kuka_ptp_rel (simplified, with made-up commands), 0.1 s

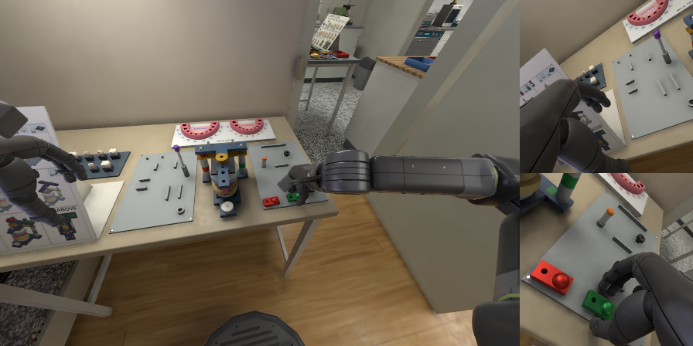R joints 106 61 -96 135 55 -78 78, 445 -196 842, 0 0 -100, 100 2 0, 37, tips 15 21 124, 24 73 126, 6 73 126, -10 40 66, -21 39 59. L joints 146 67 -100 135 89 -92 76, 394 247 1013, 1 0 -100, -99 -17 -1, 74, tips 15 -2 124, 24 -91 126, 7 -92 125, -10 -40 66, -21 -39 59. Torso joints 169. Base. Camera 170 -18 1249, 67 -16 -72, -20 -98 4

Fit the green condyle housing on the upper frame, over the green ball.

R: GRIP(30.6)
R: SET_thumb({thumb_x -0.1, thumb_y 2.6, thumb_z 0.0})
R: SET_index({index_x 0.0, index_y -3.0, index_z 0.0})
R: SET_middle({middle_x 0.0, middle_y -3.0, middle_z 0.0})
L: GRIP(74.7)
